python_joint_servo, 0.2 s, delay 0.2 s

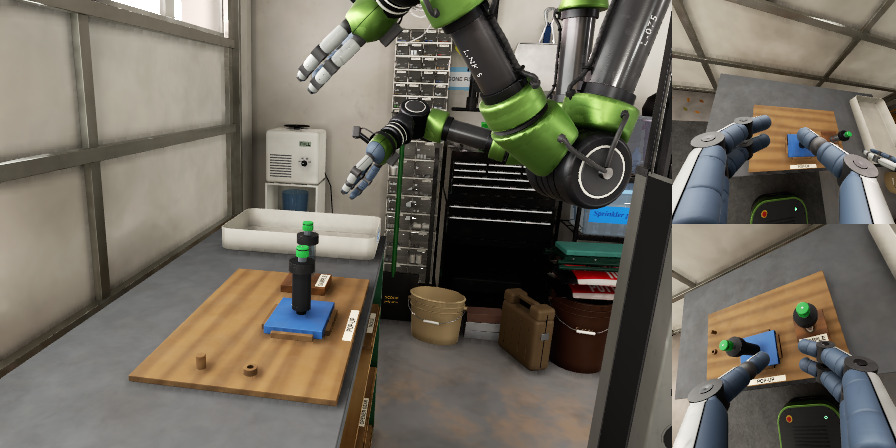R joints 11 -10 112 59 -76 75, 526 -173 1072, 57 18 -80, -9 -96 -28, 31, tips 0 -24 145, 12 24 147, -12 24 147. L joints 23 8 135 69 -104 91, 531 230 1313, 70 -21 -68, -11 -98 19, 28, tips 0 23 145, 12 -22 146, -12 -22 147. Torso joints 824. Base. Camera 381 1000 1295, 14 -96 -25, -99 -15 3
right.servo_j([0.192, -0.171, 1.961, 1.032, -1.326, 1.314])
right.gripper.move(0.031)
right.move_thumb(0.000, -0.024, 0.145)
right.move_index(0.012, 0.024, 0.147)
right.move_middle(-0.012, 0.024, 0.147)
left.servo_j([0.396, 0.135, 2.356, 1.211, -1.817, 1.594])
left.gripper.move(0.028)
left.move_thumb(0.000, 0.023, 0.145)
left.move_index(0.012, -0.022, 0.146)
left.move_middle(-0.012, -0.022, 0.147)
torso.move(0.824)
base.move(0.000, 0.000, 0.000)

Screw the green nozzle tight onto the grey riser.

right.servo_j([0.415, -0.212, 1.973, 1.144, -1.534, 0.936])
left.servo_j([0.396, 0.136, 2.355, 1.210, -1.817, 1.594])
left.gripper.move(0.029)
